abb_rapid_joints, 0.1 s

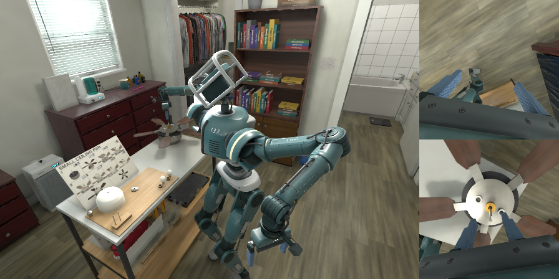R joints 70 120 -83 69 -78 85 -31, 88 -752 224, -1 1 -100, -35 -94 0, 51. L joints 46 128 -63 120 109 -69 75, 210 528 231, 1 -1 -100, 99 -16 1, 110. Torso joints 431. Base. Camera 559 822 906, -41 -77 -49, -87 49 -4
T_ROB_R: MoveAbsJ [70.3,120.3,-82.6,68.7,-77.5,85.2,-31.0], vmax, fine, tool0;
T_ROB_R: g_MoveTo 50.5;
T_ROB_L: MoveAbsJ [46.0,128.4,-62.7,119.7,109.0,-69.2,74.9], vmax, fine, tool0;
T_ROB_L: g_MoveTo 110.0;
Set_torso [431.3];
Set_base [0.0,0.0,0.0];

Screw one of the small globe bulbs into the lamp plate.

T_ROB_R: MoveAbsJ [68.3,124.1,-77.1,77.6,-77.3,88.1,-28.2], vmax, fine, tool0;
T_ROB_L: MoveAbsJ [46.0,128.4,-62.6,119.7,109.1,-69.3,74.9], vmax, fine, tool0;
